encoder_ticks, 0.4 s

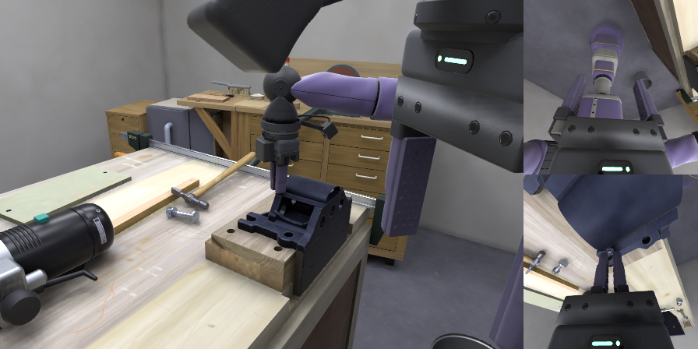R joints 17 76 -5 70 74 -96 145, 274 -491 1042, -1 0 -100, -28 96 1, 7. L joints 103 12 -71 88 -80 112 -100, 327 -14 1221, 0 0 -100, 0 -100 0, 68. Torso joints 479. Camera 442 103 1313, -21 -90 -38, -98 21 3
2245,2913,1995,2839,2885,961,3697,7,3219,2179,1246,3049,1143,3318,913,68,479

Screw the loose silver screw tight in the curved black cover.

2226,2919,2004,2850,2893,971,3628,11,3219,2179,1245,3048,1143,3318,913,68,479
